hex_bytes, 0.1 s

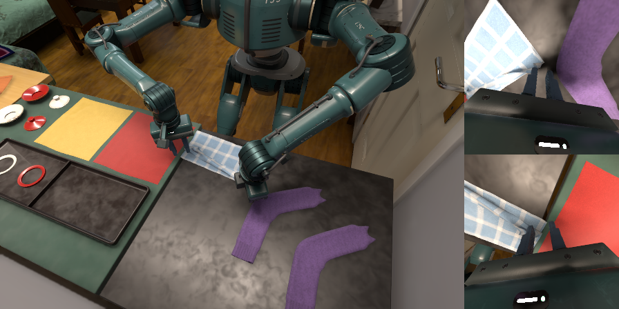R -191 616 494, 5 100 1, -97 5 -22, 29. L 20 633 356, -4 98 20, 21 20 -96, 18. Base. Camera 1414, -4 79 61, 100 5 0

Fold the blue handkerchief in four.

8237527577D87FE8ED65E80381976075A7F3807ACE800800800
